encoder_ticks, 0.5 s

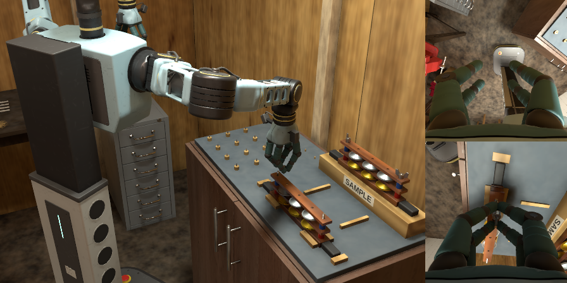R joints 71 126 -87 128 -89 73 -156, 231 -494 138, 0 0 -100, 93 -37 0, 0, tips 19 -4 130, 19 9 131, -19 6 130, -19 -8 131. L joints 147 49 -122 121 -53 86 -30, 362 174 332, 0 0 -100, 0 -100 0, 40, tips 18 28 131, 19 -28 131, -19 -28 131, -19 28 131. Torso joints 712. Base. Camera -786 -1003 831, 71 52 -48, 58 -81 -2
2853,3485,1056,3507,1032,2879,274,0,19,-4,130,19,9,131,-19,6,130,-19,-8,131,3724,2605,656,3428,1443,3024,1710,40,18,28,131,19,-28,131,-19,-28,131,-19,28,131,712,0,0,2048

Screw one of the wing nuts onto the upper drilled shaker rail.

2845,3470,1052,3526,1019,2870,305,0,18,4,126,19,-6,123,-19,-9,123,-19,8,123,3724,2605,656,3428,1443,3024,1710,40,18,28,131,19,-28,131,-19,-28,131,-19,29,131,712,0,0,2048
